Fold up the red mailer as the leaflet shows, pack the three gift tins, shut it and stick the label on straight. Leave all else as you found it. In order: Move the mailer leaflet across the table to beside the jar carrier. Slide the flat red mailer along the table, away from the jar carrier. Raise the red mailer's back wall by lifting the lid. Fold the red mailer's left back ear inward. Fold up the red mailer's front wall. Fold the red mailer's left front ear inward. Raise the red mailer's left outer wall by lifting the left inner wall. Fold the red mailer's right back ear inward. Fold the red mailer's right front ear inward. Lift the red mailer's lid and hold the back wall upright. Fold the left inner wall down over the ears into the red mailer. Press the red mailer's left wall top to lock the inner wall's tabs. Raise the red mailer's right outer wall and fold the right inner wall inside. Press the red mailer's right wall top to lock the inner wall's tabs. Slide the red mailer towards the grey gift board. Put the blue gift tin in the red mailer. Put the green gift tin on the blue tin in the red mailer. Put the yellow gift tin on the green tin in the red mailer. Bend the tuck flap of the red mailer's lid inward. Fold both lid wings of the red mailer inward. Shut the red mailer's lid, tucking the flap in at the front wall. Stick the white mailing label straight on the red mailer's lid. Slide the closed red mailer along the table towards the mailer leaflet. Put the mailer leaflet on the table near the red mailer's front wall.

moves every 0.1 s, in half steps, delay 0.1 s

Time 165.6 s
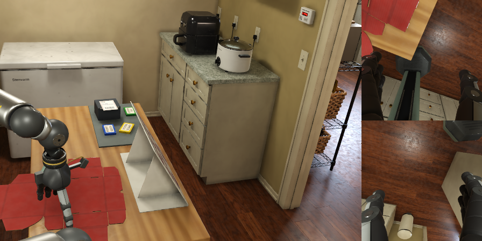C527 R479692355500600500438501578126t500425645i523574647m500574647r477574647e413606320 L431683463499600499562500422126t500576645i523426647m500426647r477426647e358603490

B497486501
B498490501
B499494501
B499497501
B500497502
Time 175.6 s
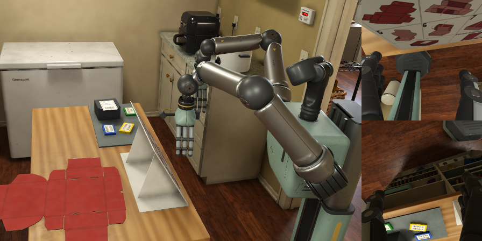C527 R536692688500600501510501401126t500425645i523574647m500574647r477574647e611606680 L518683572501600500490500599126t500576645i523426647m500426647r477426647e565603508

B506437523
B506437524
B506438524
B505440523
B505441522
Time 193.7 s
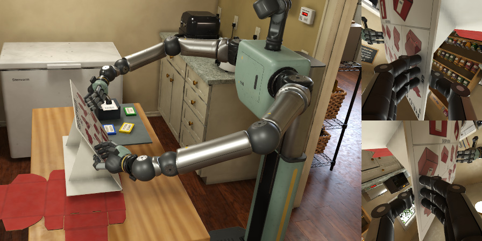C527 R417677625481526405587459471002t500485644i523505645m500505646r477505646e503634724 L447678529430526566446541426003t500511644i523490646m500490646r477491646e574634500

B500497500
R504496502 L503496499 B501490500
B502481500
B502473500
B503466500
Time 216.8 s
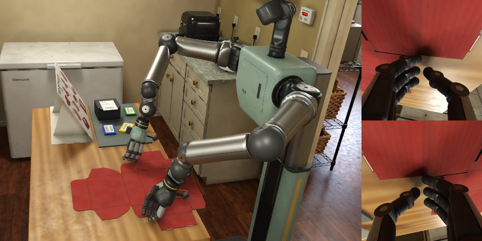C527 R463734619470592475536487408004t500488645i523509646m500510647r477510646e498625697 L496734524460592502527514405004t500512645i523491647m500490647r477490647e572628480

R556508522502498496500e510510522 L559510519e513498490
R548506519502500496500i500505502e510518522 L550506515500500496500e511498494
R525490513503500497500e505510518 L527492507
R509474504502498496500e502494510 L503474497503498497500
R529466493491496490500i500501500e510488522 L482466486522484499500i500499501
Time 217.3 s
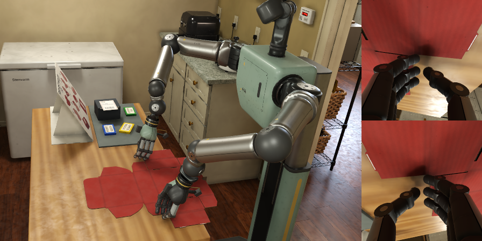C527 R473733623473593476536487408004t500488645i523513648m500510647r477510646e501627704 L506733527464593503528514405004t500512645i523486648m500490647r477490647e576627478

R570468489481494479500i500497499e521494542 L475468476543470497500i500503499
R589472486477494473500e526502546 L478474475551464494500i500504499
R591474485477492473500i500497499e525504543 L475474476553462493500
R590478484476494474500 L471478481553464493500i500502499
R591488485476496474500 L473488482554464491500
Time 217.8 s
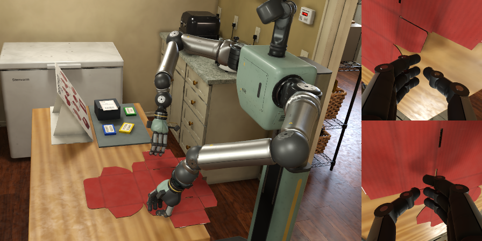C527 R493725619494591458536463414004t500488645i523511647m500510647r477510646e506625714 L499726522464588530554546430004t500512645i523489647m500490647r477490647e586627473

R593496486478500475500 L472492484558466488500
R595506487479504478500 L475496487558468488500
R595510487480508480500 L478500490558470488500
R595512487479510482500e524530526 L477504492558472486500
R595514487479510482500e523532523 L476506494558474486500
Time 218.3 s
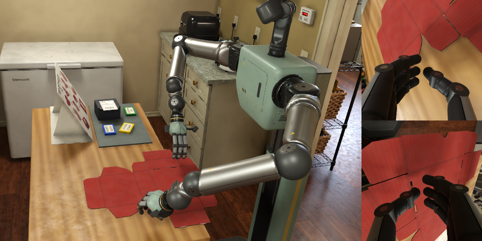C527 R518726614510580441523441423004t500488645i523510647m500510647r477510646e514633723 L491724518459568561576562481004t500512645i523490647m500490647r477490647e590636473

R586514487481510483500e520534515 L476508494558474486500
R553508493487506490500 L476510496558474486500
R518502499 L477510499558474486500
L477512499559474484500
L477512497559474484500
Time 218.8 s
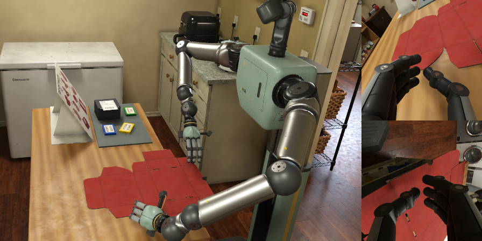C527 R533728612513572432513431429004t500488645i523510647m500510647r477510646e518639727 L484726517450535579582547532004t500512645i523490647m500490647r477490647e588653477

L478510499558474486500
L480510500556476487500
L489506500534484491500
hold
hold
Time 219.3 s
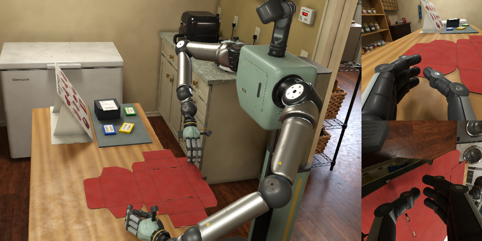C527 R533728612513572432513431429004t500488645i523510647m500510647r477510646e518639727 L479728517437507578578517561004t500512645i523490647m500490647r477490647e588672487

L502498501499500502500
R502500501 L502498501
hold
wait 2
L504498502
hold
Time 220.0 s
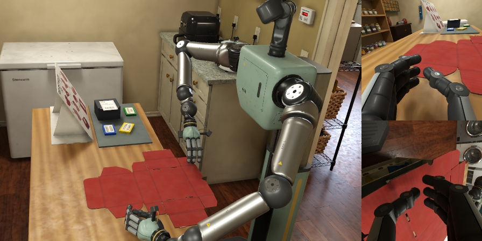C527 R533729612513572432513431429004t500488645i523510647m500510647r477510646e518639727 L479728517437507578577517561004t500512645i523490647m500490647r477490647e589672487

hold
hold
R503518499
R503536497500502500500
R505538498
R504532500
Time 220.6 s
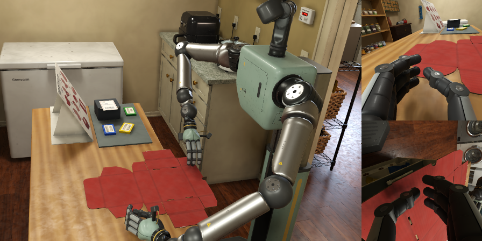C527 R533733612513572432513431429004t500488645i523510647m500510647r477510646e517641725 L479728517437507578577517561004t500512645i523490647m500490647r477490647e589672487

R502528501
R502528501
R498528499
R496526498 L499498506
R498516499 L488498532
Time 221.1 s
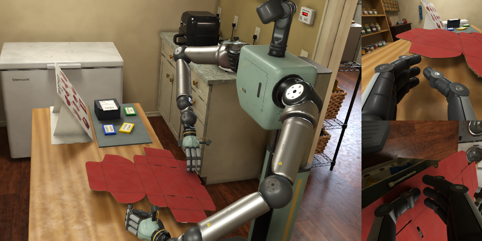C527 R533741612513572432513431429003t500489645i523510647m500510647r477510646e516646723 L479728517437507578577517561004t500512645i523490647m500490647r477490647e589672487

L474500561
L467500575
L467500577500502500500
Rt500498501 L467500575
R500496500 L469500567
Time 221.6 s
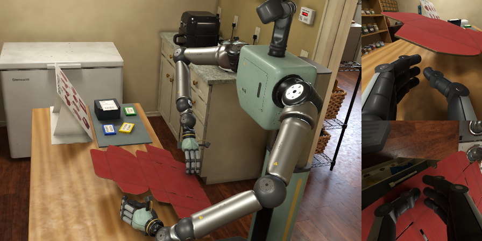C527 R533743611513572432513431429003t500489645i523510647m500510647r477510646e516647722 L472728531438507578578517560004t500512645i523490647m500490647r477490647e585675491

R504476502e498484504 L482500542
R504452502500504500500e503474512
R487434490498518499500e509474519 L504498502
R467430477496534500500t500501500e509482515
R449448462496550500500t500501500 Le494494499
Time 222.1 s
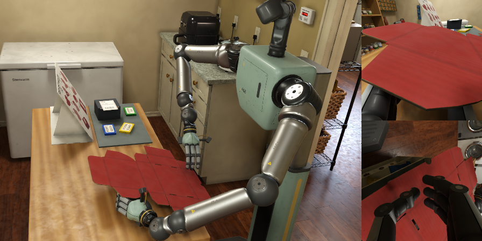C527 R531734611509572431508430429005t500488645i523510647m500510647r477510646e517643725 L467729541438507578578517560004t500512645i523490647m500490647r477490647e581678495

R436470452497562501500
R432488446498568499500
R434498447498568499500
R445522456499556502500
R460544467499542502500e479558432
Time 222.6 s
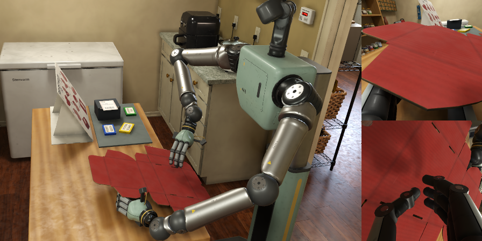C527 R513727599470570435470429437004t500488645i523510647m500510647r477510646e511649715 L467729541438507578578517560004t500512645i523490647m500490647r477490647e581677494

R479542482499524502500e489542454
R495532496
R502528501500502500500
R502526501t500495502 L501494503500502500500
R502520501t500491503 L496480514504518502500
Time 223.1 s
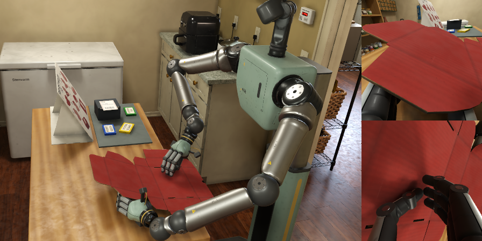C527 R507735594457569442458428445000t500495642i523510647m500510647r477510646e509658706 L468729541438507578578517560004t500512645i523490647m500490647r477490647e581677494

Rt500488505 L495462526506536502500
Rt500486506 L511444535502542501500
Rt500483507 L532434538496542498500
Rt500481508 L550438539494542498500
R503512499t500479508 L561446540493540497500t500501500
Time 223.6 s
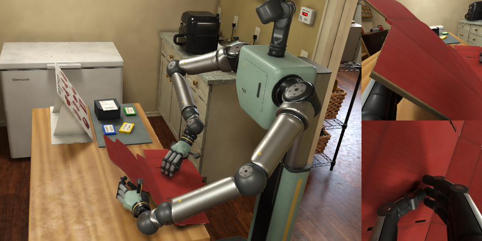C527 R507736594457569442458428445000t500497640i523510647m500512647r477510646e509659706 L471718548463505593592518536004t500511645i523490647m500490647r477490647e570668495

Rt500479508 L569458543491540496500
Rt500480507 L570470544491538496500
Rt500479507 L576482542488530497500
Rt500478507 L579492539486522498500
L584504537481510498500e535462461
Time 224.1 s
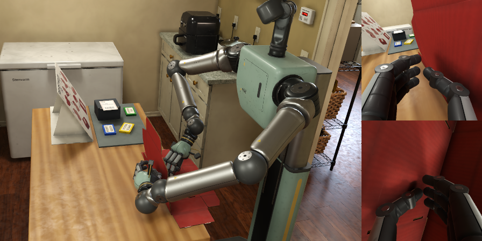C527 R508736594457569442458428445000t500493643i523510647m500510647r477510646e509659706 L489709559496514599598517501004t500512645i523490647m500490647r477490647e567654489

Rt500477506 L578512532480500500500
Rt500477506 L548508519487498501500
Rt500476506 L517502507
Rt500476506 Lt500501501
Rt500475506 L499500502
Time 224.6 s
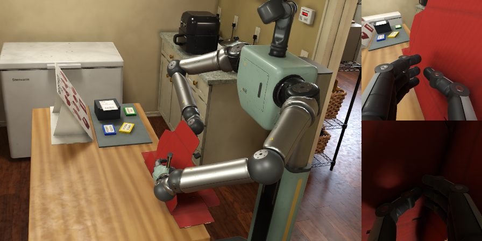C527 R507735594457569442458428445001t500491644i523510647m500510647r477510646e509659706 L505710565500526597598517495004t500512645i523490647m500490647r477490647e575647482

hold
hold
Rt500475506 L461492485511502500500
L420486469520502500500
L404494460520490500500t500499500
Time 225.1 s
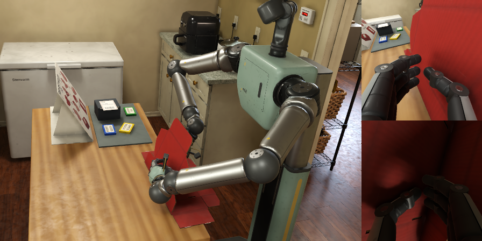C527 R507735594457569442458428446002t500490644i523510647m500510647r477510646e509659705 L499709563501521598598517495005t500512646i523490647m500490647r477490647e572648484

L407506458517476501500t500499499
L416522453514466502500
L420534452512460503500
L429550454510454502500
L443556451507454503500
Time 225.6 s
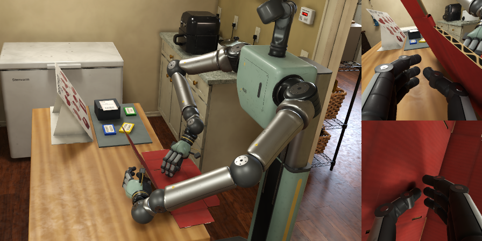C527 R507735594457569442458428446002t500490644i523510647m500510647r477510646e509659706 L475714551476507597596518523004t500511645i523490647m500490647r477490647e565661495

L486540437494466508500
L529516423480480515500
Rt500475505 L553502414475488517500
L556500415475492517500
Rt500475505 L554502421472496520500e555458448
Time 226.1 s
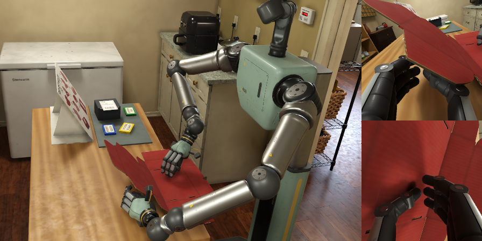C527 R507735594457569442458428446003t500490644i523510647m500510647r477510646e509659706 L477721532454513588586532541004t500511645i523490647m500490647r477490647e578666489

L553504429465502524500e543452456
L546504448459514530500
L539506467455526533500
Rt500476506 L531508483453532532500
L526508490453534532500
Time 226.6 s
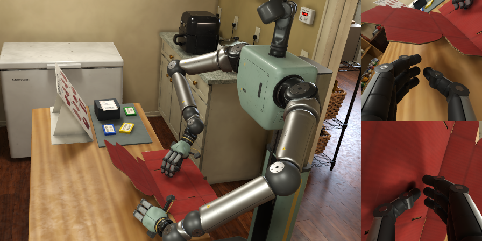C527 R507735593457569442458428446003t500489643i523510647m500510647r477510646e509659705 L489723517457532585575565514004t500511645i523490647m500490647r477490647e587653478

L524508495454536535500
L520512498455536533500
Rt500476507 L512514503455536533500
L501516507457538534500
L493520510458542532500
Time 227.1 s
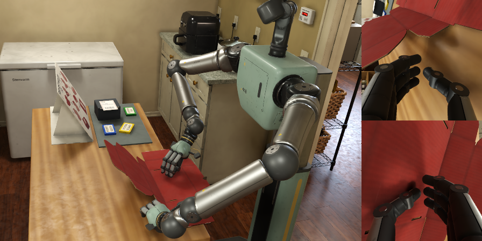C527 R507735593457569442458428446003t500489643i523510647m500510647r477510646e509659705 L494727515470555578547580461004t500511645i523490647m500490647r477490647e583639476

Rt500477507 L488522512463540530500
L492512509477526518500
L498504504
hold
L502500501500500500500
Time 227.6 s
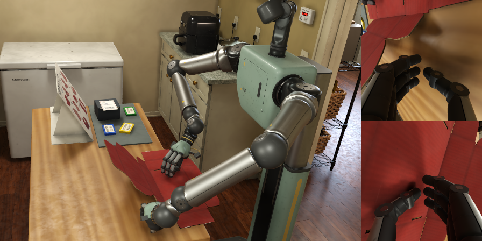C527 R507735594457569442458428446003t500490644i523510647m500510647r477510646e509659706 L493731517477567571521574437004t500511645i523490647m500490647r477490647e574633479

L500500504
Rt500477506 L499502522500498500500
L500506541500494500500
L501508548500494500500
L506508546499494502500
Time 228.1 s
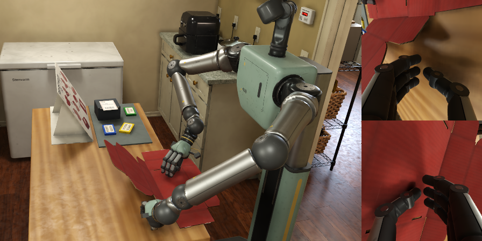C527 R507735594457569442458428446003t500490644i523510647m500510647r477510646e509659706 L493732522475567570523574437004t500511645i523490647m500490647r477490647e575633479

L527506533497496501500
L548500519496500498500e541502481
Rt500477506 L557490518e549502478
Rt500477506 L555484528496500498500
Rt500477505 L545476537494500498500
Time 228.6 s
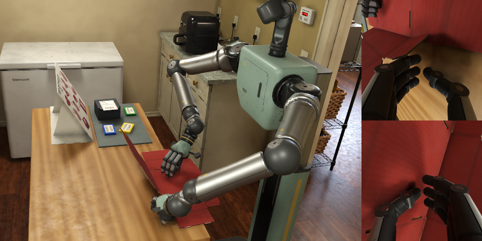C527 R507735594457569442458428445003t500490644i523510647m500510647r477510646e509659706 L503732530474568568524573436004t500511645i523490647m500490647r477490647e583634475

L537472545
L530474550496500498500
L526478555496500498500
L522482560494500498500
L518488564493502497500
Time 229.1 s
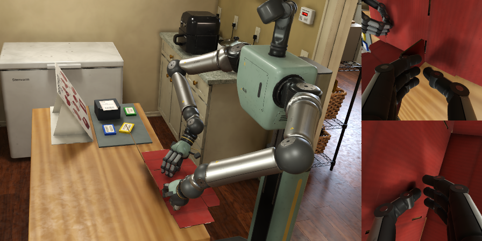C527 R507735594457569442458428445002t500490644i523510647m500510647r477510646e509659705 L512726543475572565526570433004t500511645i523491646m500490647r477490647e590631472

L505498563490500498500e464492513
L493508560489500495500
L474518550487500494500
L461526533485500494500
L472518519
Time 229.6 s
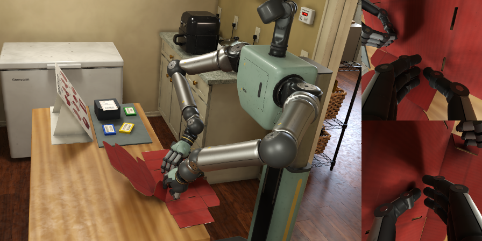C527 R507735594457569442458428445002t500490644i523510647m500510647r477510646e509659705 L510729557478579557528561426003t500511645i523490647m500490647r477491646e579630476

Lr500498501
hold
hold
Lr500498500
hold
hold
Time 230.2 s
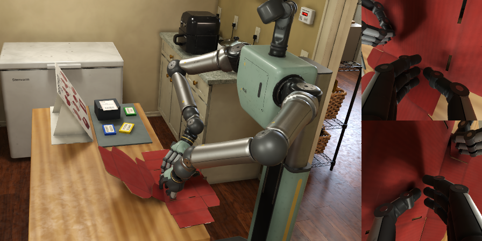C527 R507735594457569442458428446002t500490643i523510647m500510647r477510646e509659705 L508730559479581555529559425003t500511645i523490647m500490647r477490647e574630479

Lr500499500
L498500499
hold
hold
Rt500476507 L500500500r500501500
hold
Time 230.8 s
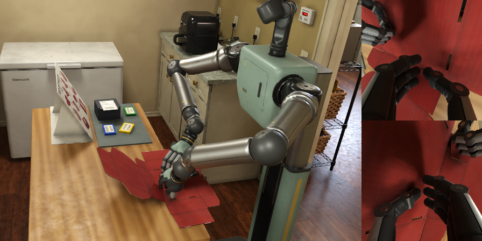C527 R507735594457569442458428446002t500490644i523510647m500510647r477510646e509659705 L507730558479581555529559425003t500511645i523490647m500490647r477489647e574630479

hold
L505498498
L528484480507500503500r500501500
L547470457515500506500r500501500
L531476433517500507500r500501500
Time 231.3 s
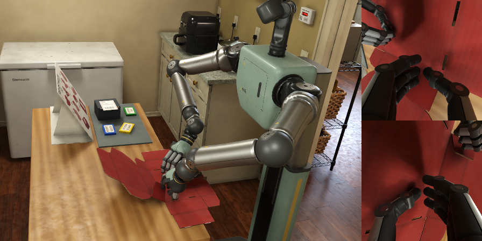C527 R507735594457569442458428446003t500490644i523510647m500510647r477510646e509659705 L511728555478578558528562427003t500511645i523490647m500490647r477489647e577630477

R502514505504494502500 L507492418515500506500
R504490506507474499500t500477506 L517496416512500503500e558494482
R508464508512452497500 L547492427508500501500
R505462504516442498500t500482503e476416511 L576488455511498505500e601508478
R500472500519440497500t500499500e470422485 L597492477517494507500
